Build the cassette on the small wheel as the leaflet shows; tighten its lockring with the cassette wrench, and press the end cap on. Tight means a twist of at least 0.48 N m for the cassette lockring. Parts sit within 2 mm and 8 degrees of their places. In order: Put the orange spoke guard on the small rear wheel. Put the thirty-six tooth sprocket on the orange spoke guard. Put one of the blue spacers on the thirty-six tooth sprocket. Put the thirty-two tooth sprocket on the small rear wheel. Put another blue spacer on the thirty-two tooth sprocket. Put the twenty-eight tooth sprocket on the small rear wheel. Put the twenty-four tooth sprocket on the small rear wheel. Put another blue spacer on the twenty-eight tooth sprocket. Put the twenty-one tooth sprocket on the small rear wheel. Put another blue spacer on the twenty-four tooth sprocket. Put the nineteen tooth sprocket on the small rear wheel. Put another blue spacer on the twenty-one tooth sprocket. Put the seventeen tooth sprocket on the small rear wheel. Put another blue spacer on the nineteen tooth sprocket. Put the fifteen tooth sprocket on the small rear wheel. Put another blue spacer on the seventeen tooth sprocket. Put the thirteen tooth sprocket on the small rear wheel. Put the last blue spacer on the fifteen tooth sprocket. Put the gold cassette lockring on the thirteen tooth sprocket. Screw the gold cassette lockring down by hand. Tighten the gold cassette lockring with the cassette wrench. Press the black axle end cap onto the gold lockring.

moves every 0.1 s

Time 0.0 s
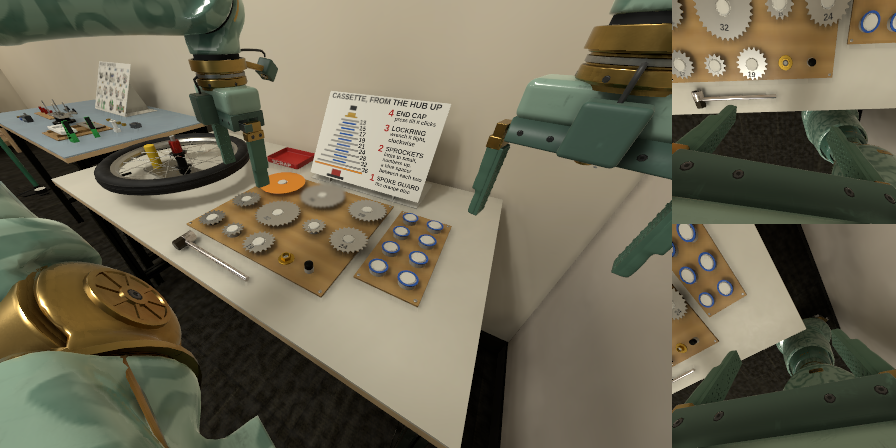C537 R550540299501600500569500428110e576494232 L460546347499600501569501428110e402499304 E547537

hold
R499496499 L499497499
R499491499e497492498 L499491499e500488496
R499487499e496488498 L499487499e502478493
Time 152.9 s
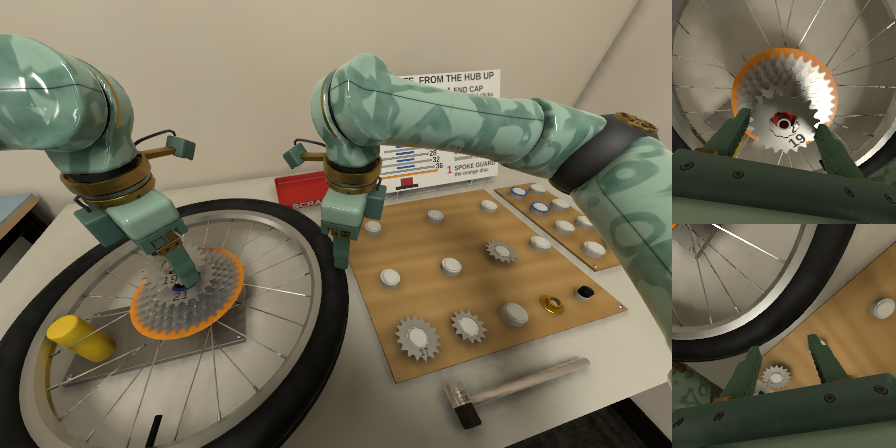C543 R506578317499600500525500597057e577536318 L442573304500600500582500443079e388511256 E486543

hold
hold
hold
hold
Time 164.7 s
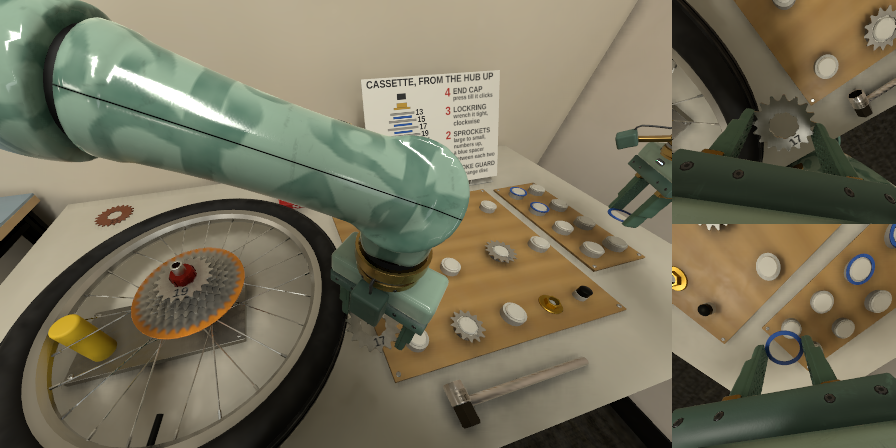C543 R642583345500600500525500597043e631541275 L513583289500600500582500443071e445505279 E486543

R470498494 L471489501
R453496490 L455483501
R442496488 L445479501
R437497487 L440477502
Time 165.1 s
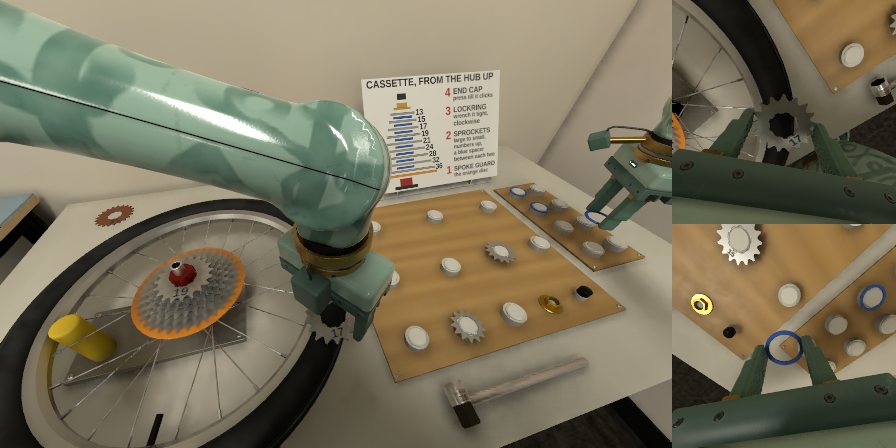C543 R625583342501600501525499597043e633540271 L496576290501600501582500443071e428501275 E486543

R435497486 L439477502
R434497486 L438478502
R434497487 L437481502499500501500
R434497487499500501500 L436486502
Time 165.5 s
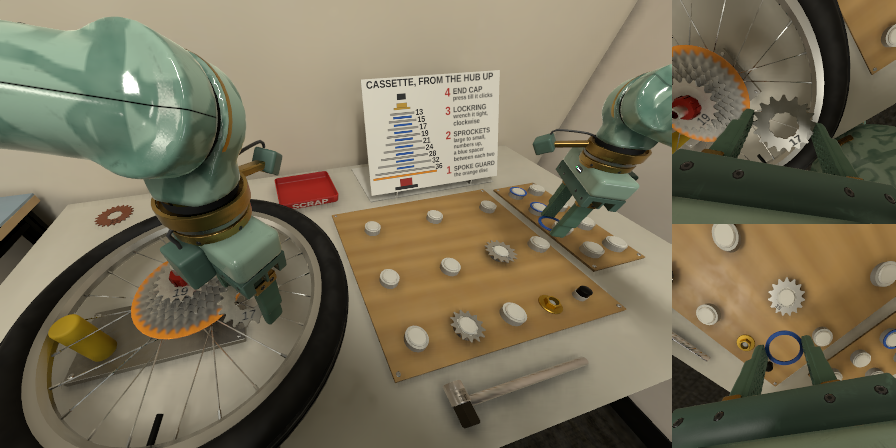C543 R598582336501600501525499597043e632541274 L470568290501600501582500442071e404500264 E486543

R433497487 L435491502
R434497487 L435495502
R434496487 L435497502
R434496487e473501538 L435498503
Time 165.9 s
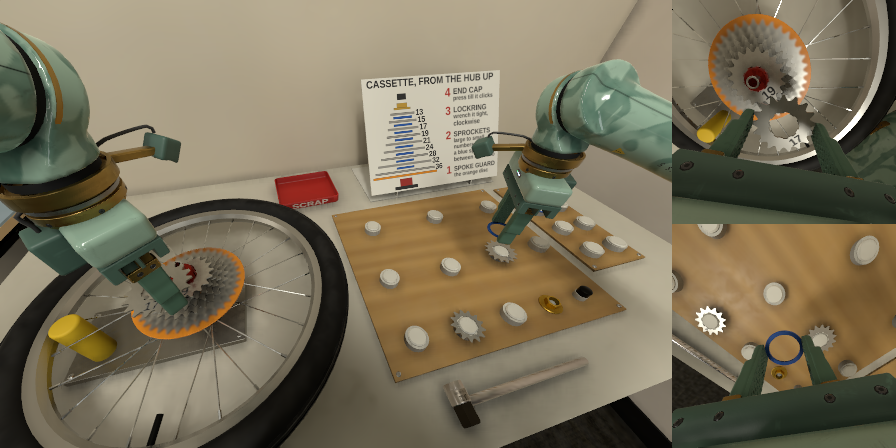C543 R571581331500600500525500597043e624545286 L443566291501600500582499442071e385506248 E486543

R434497487 L434499503
R434497487 L434499503
R434497487499500501500 L434499503
R435496487 L436499503
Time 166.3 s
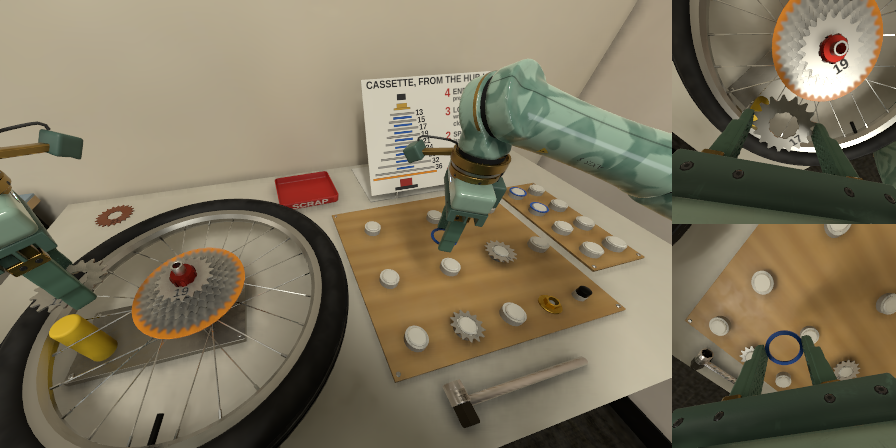C543 R544580325501600500525500597043e609544303 L416566292501600501582500442071e374514233 E486543

R435495487 L440499502
R434494487e446493531 L452499501
R434493487e441493527 L466499501
R435492487e439492522 L483499501
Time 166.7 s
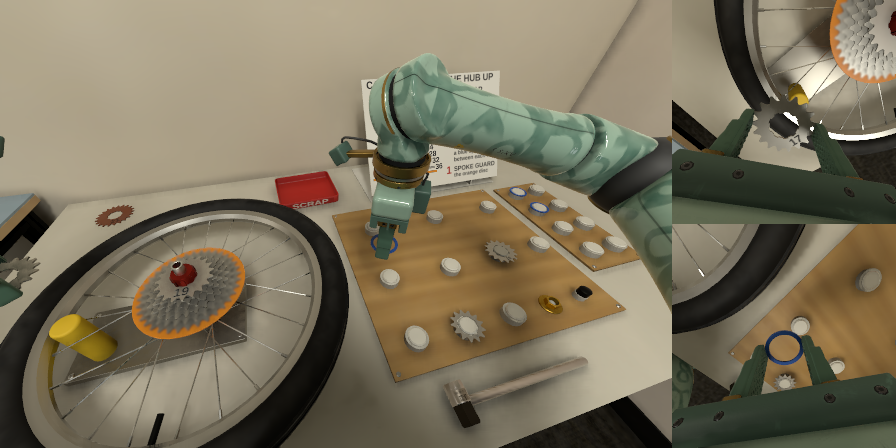C543 R517578320501600500525500597043e586540315 L396566292501600500582500442071e370520225 E486543

R435491488e438489516 L494499500
R435489488e437488510
R435488487e437488504
R435488487e436488498
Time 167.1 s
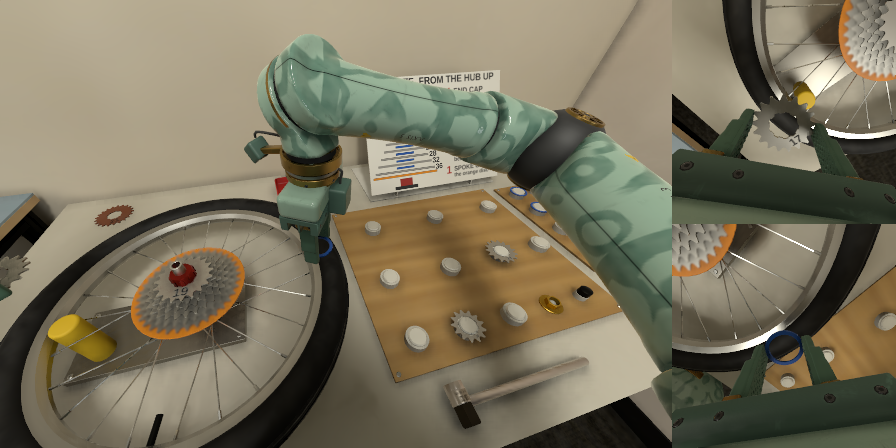C543 R490574314501600500525500597043e559534319 L394565292500600500582500443071e370520225 E486543

R435488488500500501500e437490493
R435489488e437492487
R436489487e439493482
R438489488
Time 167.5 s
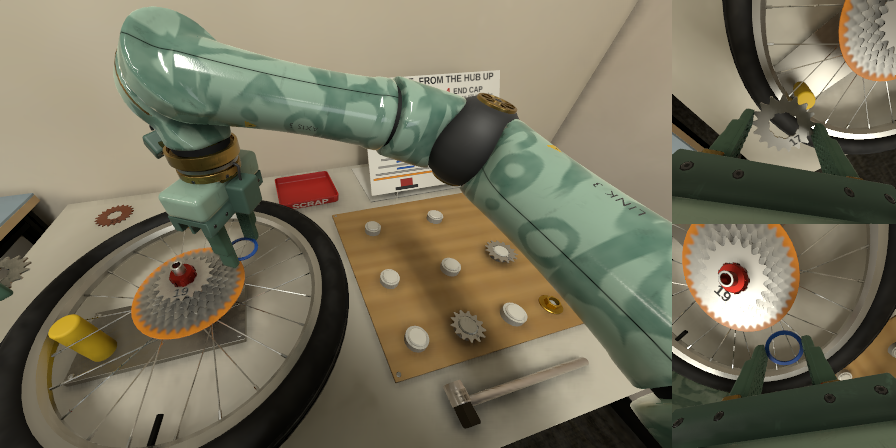C543 R463569309501600500526500597043e533530314 L394565292500600500582500443071e370520225 E486543

R442492489
R456502492
R472512494
R487520498
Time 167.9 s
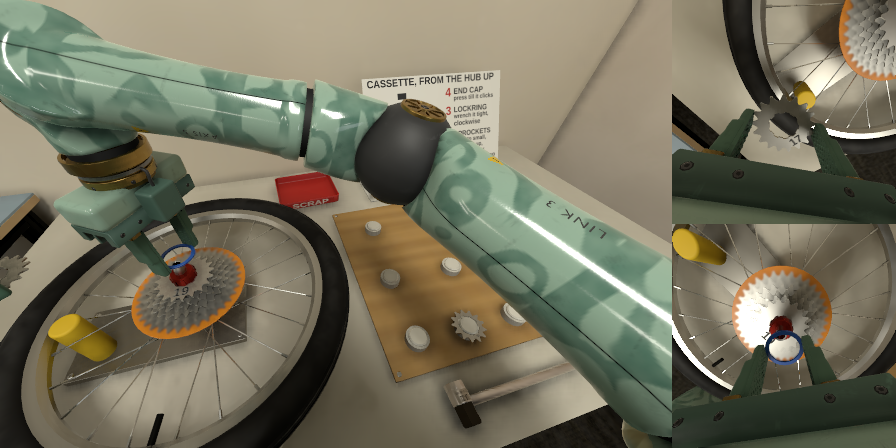C543 R444569305501600500525499597043e515529304 L394565292500600500582500443071e370520225 E486543

R495521500
R499514500
hold
hold
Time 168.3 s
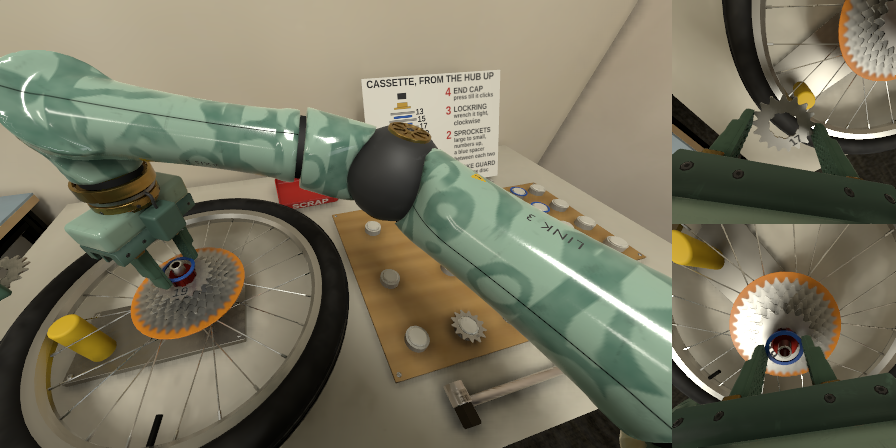C543 R443575305500600500525500597043e514534304 L394565292500600500582500443071e370520225 E486543

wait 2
R500500500
hold
R500502500
R500504500
R500505500
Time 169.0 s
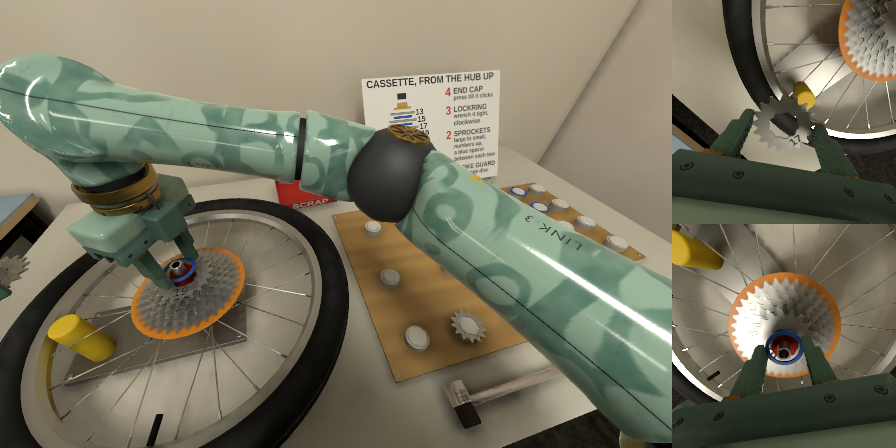C543 R443576305500600500525500597043e514534304 L394565292500600500582500443071e370520225 E486543

R500504499
R501504499
R501504500
R501504500
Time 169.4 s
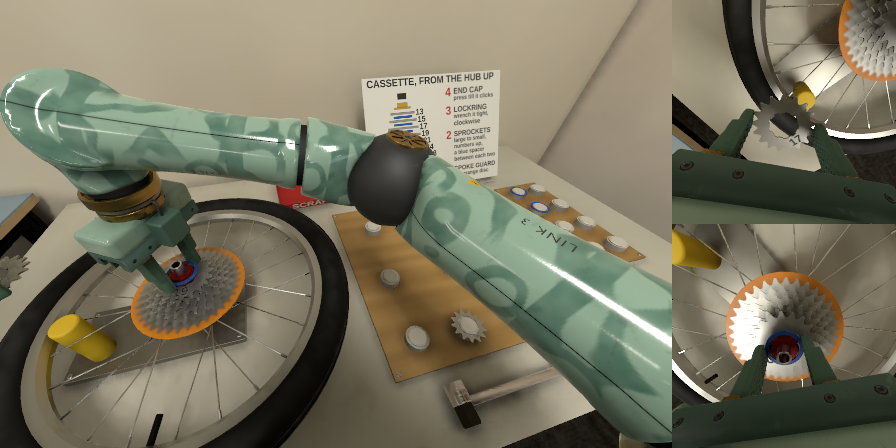C543 R443578305500600500525499597043e514536304 L394565292500600500582500443071e370520225 E486543

R500504499
R500503499
hold
hold
hold
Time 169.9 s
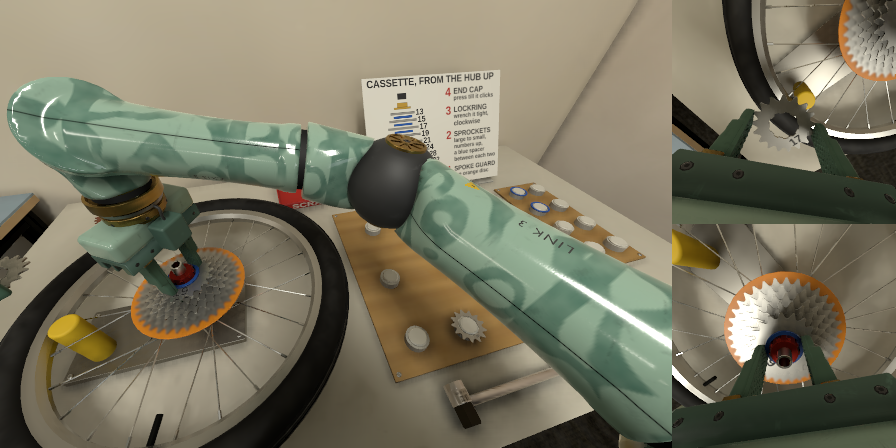C543 R443580305500600500525500597043e514537304 L394565292500600500582500443071e370520225 E486543

hold
R501499500500500500511
hold
hold
hold
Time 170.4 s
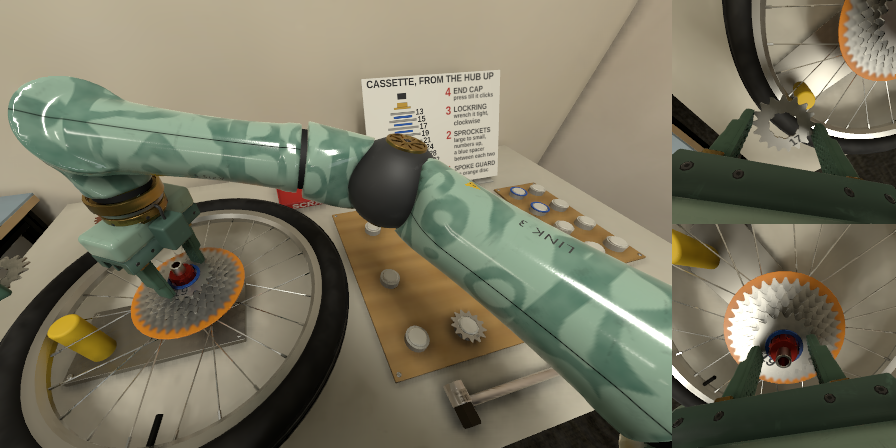C543 R443580305500600500525500597054e514537304 L394565292500600500582500443071e370520225 E486543

R500492499
R500477499
R506466503 L508499501
R515464510e511480504 L521499504
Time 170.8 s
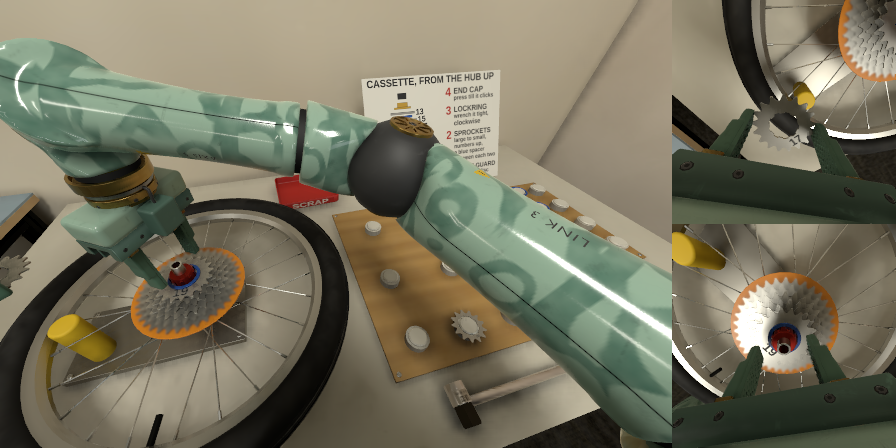C543 R444572306500600501525499597054e515531304 L395565292500600500582500443071e370520225 E486543

R530475520 L538499509
R545493531 L552499512
R554507537500500500503 L560499514
R556514539 L563499514
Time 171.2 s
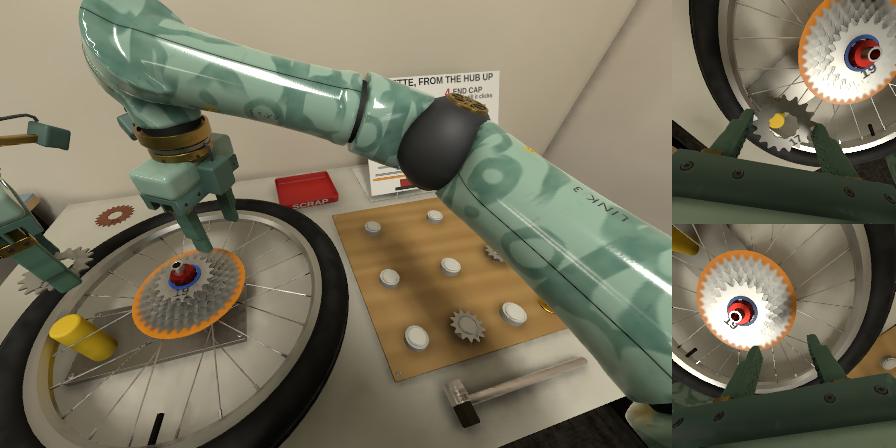C543 R460567318500600501525500597057e530530313 L414565297499600500582501443071e375514237 E486543

R556517538e552521518 L561499513
R556519538e549523514 L558500512
R556519538e548522509 L547505510
R556519538e546521505 L532513507
